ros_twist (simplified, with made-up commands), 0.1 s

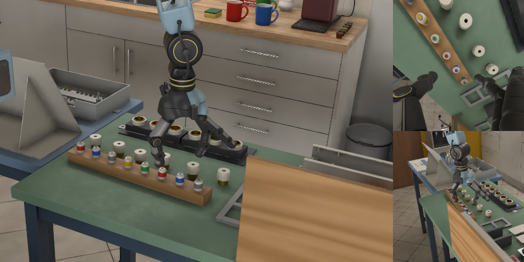R 626 -169 110, 4 -2 -100, 86 -51 5, 85, tips 0 -61 176, 30 120 161, 0 47 178, -30 125 157. Camera -410 -792 742, 79 45 -43, 51 -86 5

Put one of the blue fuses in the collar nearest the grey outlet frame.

twist: {linear: {x: -0.013, y: -0.002, z: -0.022}, angular: {x: 0.00, y: 0.00, z: 0.00}}
gripper: {position: 0.066}
thumb: {thumb_x: 0.000, thumb_y: 0.024, thumb_z: 0.000}
index: {index_x: 0.000, index_y: 0.000, index_z: 0.000}
middle: {middle_x: 0.000, middle_y: -0.037, middle_z: 0.000}
ring: {ring_x: 0.000, ring_y: 0.000, ring_z: 0.000}
